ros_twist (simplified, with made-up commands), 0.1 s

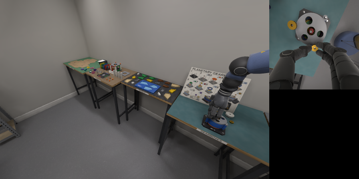R 493 -624 96, 0 1 -100, -82 57 1, 11, tips 0 -18 176, 15 14 177, -15 17 178. Base. Camera 140 -25 615, 82 -15 -56, -18 -98 -1

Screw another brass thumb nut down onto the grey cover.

twist: {linear: {x: 0.000, y: 0.000, z: 0.000}, angular: {x: -0.02, y: -0.01, z: -1.80}}
gripper: {position: 0.000}
thumb: {thumb_x: 0.000, thumb_y: 0.000, thumb_z: 0.000}
index: {index_x: 0.000, index_y: 0.000, index_z: 0.000}
middle: {middle_x: 0.000, middle_y: 0.000, middle_z: 0.000}
cmd_vel: {linear: {x: 0.000, y: 0.000}, angular: {z: 0.00}}
